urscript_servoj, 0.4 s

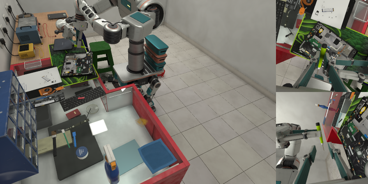R joints 61 23 -62 74 -66 78 -38, 550 52 976, -30 94 -16, 44 -2 -90, 43. L joints 90 29 -77 108 120 -126 -50, 559 133 994, 27 4 -96, 17 -98 0, 14. Torso joints 268. Camera 670 1339 1595, -33 -65 -68, -90 43 3
servoj([1.0612, 0.3960, -1.0877, 1.2862, -1.1500, 1.3579, -0.6618]) # right
rq_move(179) # right
servoj([1.5788, 0.5037, -1.3461, 1.8784, 2.0904, -2.1953, -0.8749]) # left
rq_move(230) # left
set_torso([0.268])

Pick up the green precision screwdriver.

servoj([1.0533, 0.3760, -1.0894, 1.3010, -1.1532, 1.3147, -0.6227]) # right
rq_move(199) # right
servoj([1.5778, 0.5022, -1.3455, 1.8756, 2.0887, -2.1947, -0.8768]) # left
rq_move(239) # left
